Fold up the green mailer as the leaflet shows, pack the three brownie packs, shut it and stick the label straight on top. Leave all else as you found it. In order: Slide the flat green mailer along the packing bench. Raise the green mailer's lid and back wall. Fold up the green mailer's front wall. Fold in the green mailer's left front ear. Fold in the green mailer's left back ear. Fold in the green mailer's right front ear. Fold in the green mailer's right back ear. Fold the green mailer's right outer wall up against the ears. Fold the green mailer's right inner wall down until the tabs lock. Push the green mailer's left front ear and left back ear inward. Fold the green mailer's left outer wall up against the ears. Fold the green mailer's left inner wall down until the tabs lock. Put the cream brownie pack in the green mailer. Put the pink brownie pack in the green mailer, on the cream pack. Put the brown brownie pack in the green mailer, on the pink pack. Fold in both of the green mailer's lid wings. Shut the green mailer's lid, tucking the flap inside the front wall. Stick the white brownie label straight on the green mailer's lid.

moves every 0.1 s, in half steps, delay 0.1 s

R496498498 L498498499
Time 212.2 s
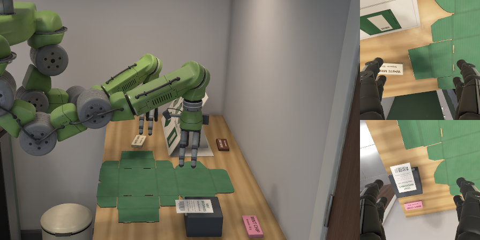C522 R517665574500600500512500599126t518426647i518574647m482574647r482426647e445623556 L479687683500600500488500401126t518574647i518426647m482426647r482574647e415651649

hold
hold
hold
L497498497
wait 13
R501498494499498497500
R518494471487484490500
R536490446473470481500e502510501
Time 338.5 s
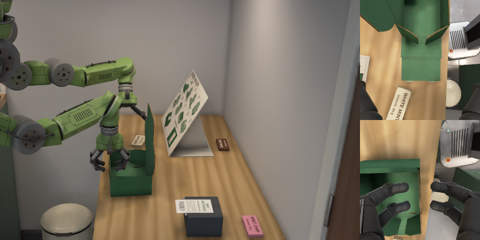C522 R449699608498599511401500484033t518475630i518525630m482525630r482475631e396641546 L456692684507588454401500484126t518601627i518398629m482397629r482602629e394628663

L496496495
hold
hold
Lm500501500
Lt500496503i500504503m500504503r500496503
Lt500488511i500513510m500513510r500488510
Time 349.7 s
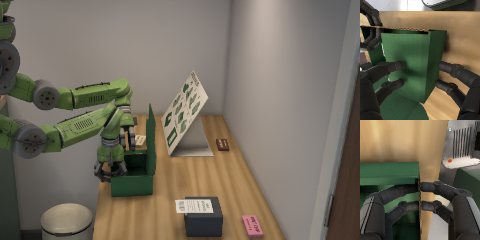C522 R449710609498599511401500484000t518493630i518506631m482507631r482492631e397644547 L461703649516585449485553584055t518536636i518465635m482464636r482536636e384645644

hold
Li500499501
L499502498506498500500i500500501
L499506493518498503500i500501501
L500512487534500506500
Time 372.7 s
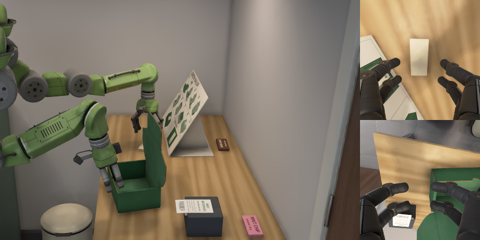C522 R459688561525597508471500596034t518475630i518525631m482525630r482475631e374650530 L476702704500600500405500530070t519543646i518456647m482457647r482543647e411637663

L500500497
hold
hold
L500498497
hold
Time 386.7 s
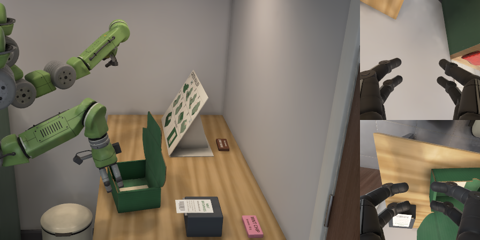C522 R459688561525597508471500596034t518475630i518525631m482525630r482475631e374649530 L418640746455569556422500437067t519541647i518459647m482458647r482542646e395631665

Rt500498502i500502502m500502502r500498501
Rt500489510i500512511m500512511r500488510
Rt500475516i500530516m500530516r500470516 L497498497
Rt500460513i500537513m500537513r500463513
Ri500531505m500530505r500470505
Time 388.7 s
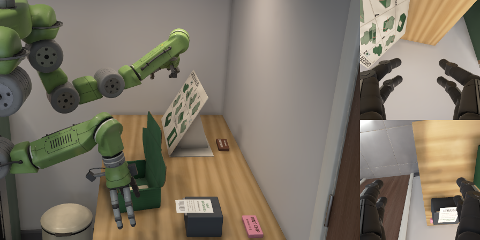C522 R473689529525597500502500600126t518426647i518574647m482574647r482426647e382649525 L491641717473569567407500464067t519541647i518458647m482458647r482542646e442631648

B504512483
L498500503498500499500 B509524467
B515536450
B519544439
B520548434
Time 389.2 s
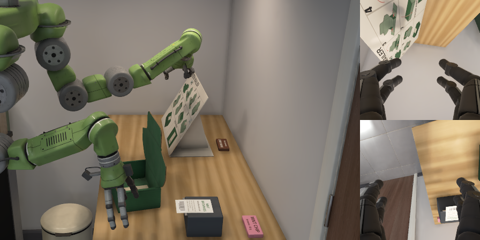C522 R471688528526597497513499599126t518426647i518574647m482574647r482426647e382649533 L510639713482569570403500475067t519541647i518459647m482458647r482542646e454631649

B520546435
B518541442
B514532453
B508521470
B503508487
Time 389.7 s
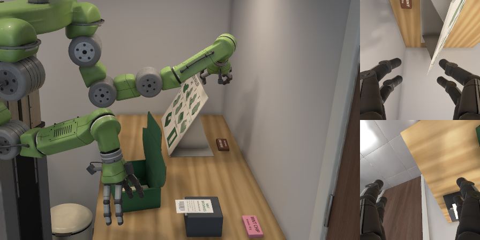C522 R471688531524597491533500594126t518426647i518574647m482574647r482426647e383649554 L547641704496570572400500495067t519541647i518458647m482458647r482542646e479631651

hold
hold
hold
hold
hold
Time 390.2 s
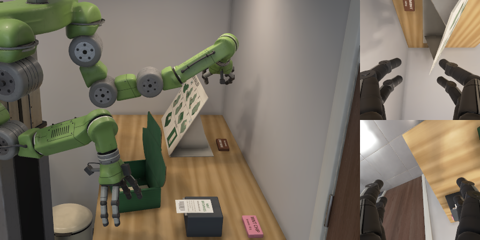C522 R469688530524597491534500594126t518426647i518574647m482574647r482426647e383649556 L548640701497569572400500496067t519541647i518458647m482458647r482542646e481631651

hold
hold
hold
hold
R504502501502504500500 L500498498
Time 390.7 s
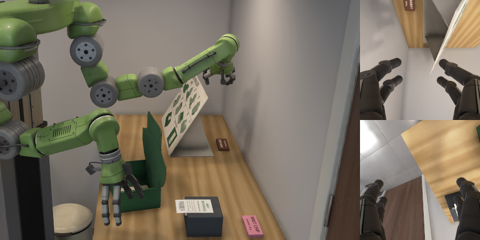C522 R470688530524597491534500594126t518426647i518574647m482574647r482426647e383649556 L548640702497570572400500496067t519541647i518458647m482458647r482542646e481631651

R537512510505528507500 L523504497t500497500i500504500m500504500r500496500
R570520518509554516500e602512474 L546510494t500493499i500510499m500510499r500490499
R591518523512566519500e633508475 L553516494t500498500i500503500m500503500r500497500e525486498
R596514522514566518500 L546522494t500502500i500497500m500497500r500502500e527488498
R594508521517566514500 L529532498r500505501
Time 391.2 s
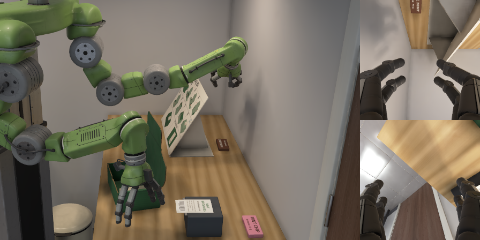C522 R485692534510599492567500574126t518426647i518574647m482574647r482426647e401651552 L557643701497569572400499496057t519537646i518464646m482464646r482536646e487628651

R589502522518566510500 L510542500m500497500
R587498522519564506500 L498552502i500499500
R590496520520564504500 L498552502
R590496518522566503500 L498558502
R590494518522566501500 L498560502
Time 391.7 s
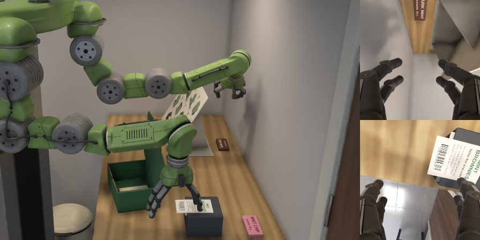C522 R509693540497600506597501524126t518426647i518574647m482574647r482426647e431639547 L560656702497569572400500496064t519540647i518460646m482460646r482540647e488632651

R590492518523564497500 L497558503
R590492518522564493500 L495556503
R588492520523566491500 L495556503
R588492520521568488500 L495558503
R588494518520568486500 L495560503
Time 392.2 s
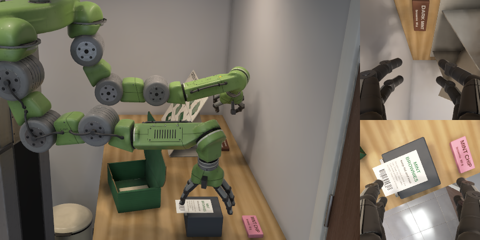C522 R533691547508596525594501466126t518426647i518574647m482574647r482426647e450630544 L561672703497570572400500496064t519540647i518460646m482460646r482540647e486639651

R588498518520570484500 L495562505
R584502519519570480500 L497560505
R581506521516572477500 L497562505
R580510520512572476500 L495562505
R575514521510572474500 L495562505
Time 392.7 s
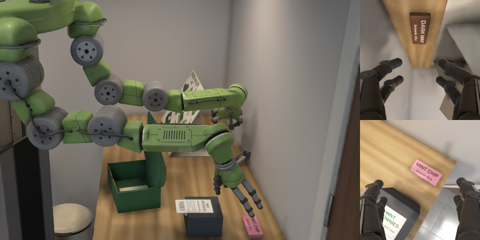C522 R557691553538589525555500417126t518426647i518574647m482574647r482426647e456631545 L560689704497569572400500496064t519540647i518460646m482460646r482540647e485644652

R571520520508572473500 L497562505
R562526518506566475500 L497558503
R539516511502542480500 L498536502
Re497546512 Le504500501
hold
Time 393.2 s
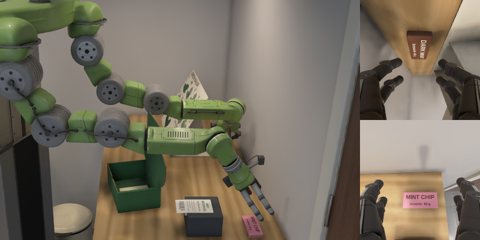C522 R573696557560580505508501400126t518426647i518574647m482574647r482426647e458636553 L560703706497569572400500496064t519540647i518460646m482460646r482540647e486648653

hold
R498494498
hold
hold
hold
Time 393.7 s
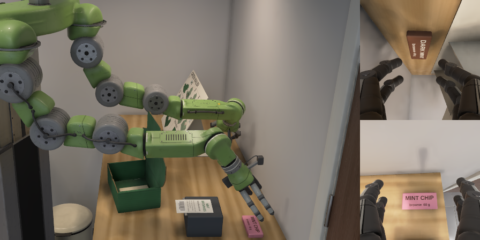C522 R573696557561579505507500400126t518426647i518574647m482574647r482426647e457641553 L560703705497570572400500496064t519540647i518460646m482460646r482540647e485648653

R498498498 L498496500
hold
hold
hold
R496526501 L498514510
R494554501 L499528522
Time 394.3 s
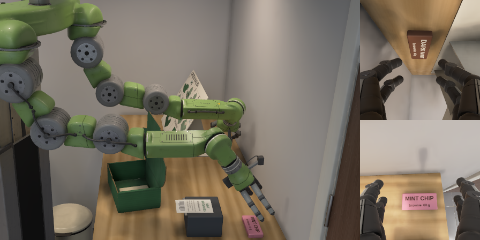C522 R573696557561579505507500400126t518426647i518574647m482574647r482426647e457641553 L560703706497570572400500496064t519540647i518460646m482460646r482540647e486648653

R494568501 L498536528
R496562501 L499532524
R494550501 L498528518
R494536499 L496524516500502498500
R494528499 L495522511
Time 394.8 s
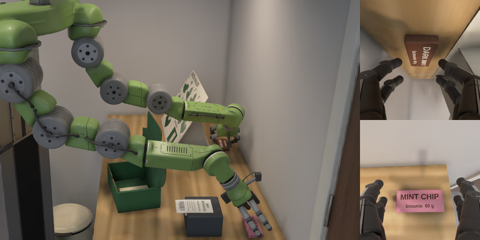C522 R573711557561579505507500400126t518426647i518574647m482574647r482426647e458645553 L561711712497570572400500496064t519540647i518460646m482460646r482540647e488648656

R494522499 L494520507
R496512499 L497508503
hold
hold
Rt500503500i500497500m500497500r500503500 Lt500497500i500503500m500503500r500497499
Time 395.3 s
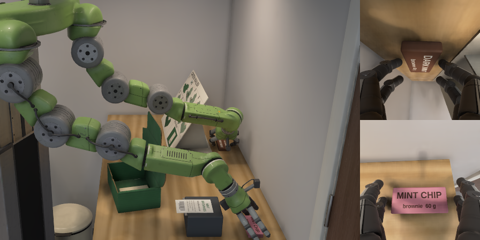C522 R572716557561579505507500400126t518426647i518574647m482574647r482426647e459646553 L561715714498569572400500497063t519540646i518460646m482460646r482540647e489649657

Rt500508500i500492500m500491500r500509500 Lt500492500i500508500m500508500r500492500
Rt500512500i500489500m500488500r500512500 Lt500488500i500512500m500512500r500488500
Rt500510499i500489499m500497500r500513500 Lt500488500i500512500m500512500r500488500
Rt500507500i500490500m500500502r500514501 L496502499t500494499i500508499m500508499r500492499
Rt500505500i500496500m500500502r500514501 Lt500484495i500524493m500523493r500477493
Rt500505500i500495500r500508501 Lt500473490i500538485m500534485r500466485
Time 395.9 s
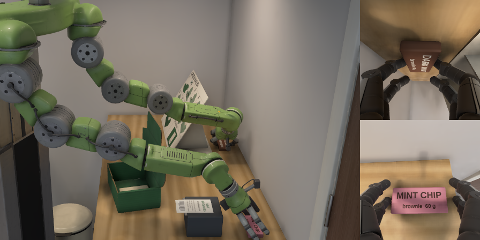C522 R573716557561579505507501400102t518440647i518559647m482571646r482437646e459646553 L561715714498569572400500497045t518530647i518469647m482473646r482527646e489649657

Rt500505500i500496500r500508501 Lt500473490i500539484m500530486r500470486
Rt500496501i500495501m500493502r500508502 Lt500473491i500538485m500515494r500485494
Rt500505502i500482501m500477505r500523502 Lt500477493i500532489m500506499r500494499
Rt500518501i500466497m500459505r500540498 Lt500481495i500527492m500501501r500498501
Rt500531497i500456490m500445498r500550490 L496500499t500485496i500523494m500497501r500502501
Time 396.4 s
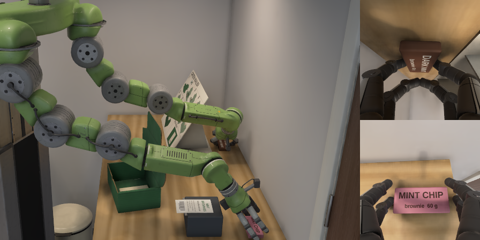C522 R573715557561579505507501400089t518444648i518549648m482569647r482445647e459646553 L561715714498569572400501497041t518528646i518470646m482494640r482506640e489649657

Ri500468491r500546490 Lt500488497i500518496m500494502r500506502
Rt500484499i500531503m500488498r500497500 Lt500490498i500514497m500491503r500509503
Ri500542506m500486497r500496499 Lt500492498i500512498m500491503r500510503
Rm500484497r500496499 Li500511498
Rm500485499r500501500 Lt501491498i500513498m500498501r500502501
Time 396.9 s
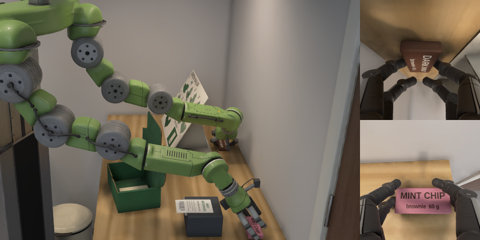C522 R573716557561579505507500400070t518453647i518539648m482561646r482444646e459646553 L561715714498569572400501497043t518529647i518470646m482485643r482515644e489649657

Rm500486500r500505501 Lt501487497i500517497m500504499r500496499
Rm500487501r500508502 Lt500485496i500520495m500507497r500493497
Rm500487501r500509502 Lm500506498
Rm500486502r500511502 Lt500487497i500518496m500502500r500498500
Rr500513502 Lt500488497i500517496m500498501r500502501
